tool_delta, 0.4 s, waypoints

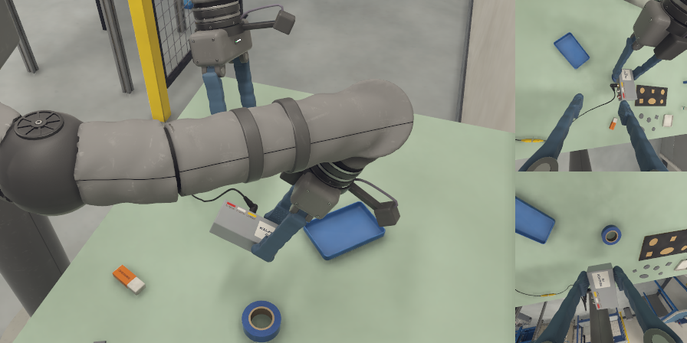R 12 570 441, -44 90 6, -29 -8 -95, 49. L -34 489 565, 14 93 -35, -39 -27 -88, 72. Camera 734, -1 71 71, 100 1 0

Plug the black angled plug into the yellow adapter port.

R555423490508537457490 L478467487501499500552
